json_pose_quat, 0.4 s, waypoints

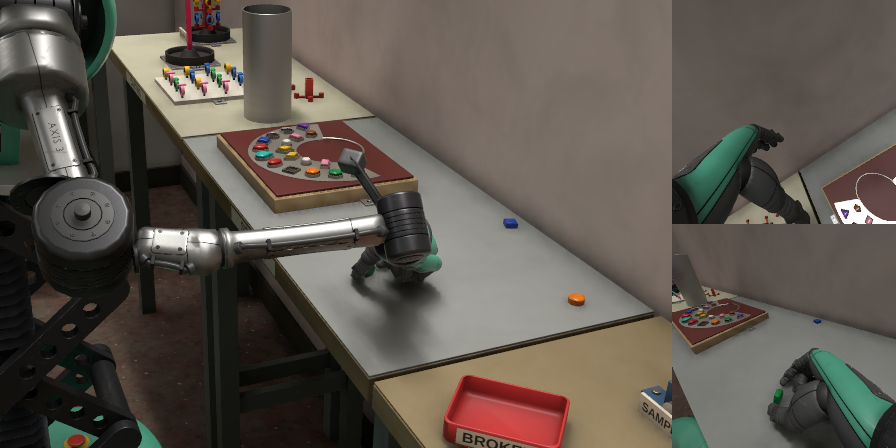R 434 -353 13, -22 59 -78, 92 39 3, 18, tips 18 23 124, 16 68 126, 7 44 74, -10 40 66, -22 39 59. L 586 119 371, 0 0 -100, -100 0 0, 96, tips 15 12 123, 21 -106 124, 4 -106 125, -13 -107 122, -28 -104 102. Base. Camera -35 -1288 563, 37 83 -42, 92 -39 3
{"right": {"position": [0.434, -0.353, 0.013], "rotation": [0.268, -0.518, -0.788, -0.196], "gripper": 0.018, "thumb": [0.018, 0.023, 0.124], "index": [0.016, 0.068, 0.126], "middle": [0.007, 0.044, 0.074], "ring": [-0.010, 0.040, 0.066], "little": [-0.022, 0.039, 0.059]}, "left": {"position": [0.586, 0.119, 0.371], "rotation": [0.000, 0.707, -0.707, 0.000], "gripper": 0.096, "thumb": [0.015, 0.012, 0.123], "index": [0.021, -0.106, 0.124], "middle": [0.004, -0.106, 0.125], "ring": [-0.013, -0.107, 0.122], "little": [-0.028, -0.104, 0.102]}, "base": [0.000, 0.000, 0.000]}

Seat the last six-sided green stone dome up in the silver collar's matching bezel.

{"right": {"position": [0.431, -0.351, 0.009], "rotation": [0.223, -0.530, -0.802, -0.161], "gripper": 0.000, "thumb": [0.015, 0.030, 0.125], "index": [0.016, 0.060, 0.126], "little": [-0.021, 0.039, 0.059]}, "left": {"position": [0.587, 0.119, 0.371]}}
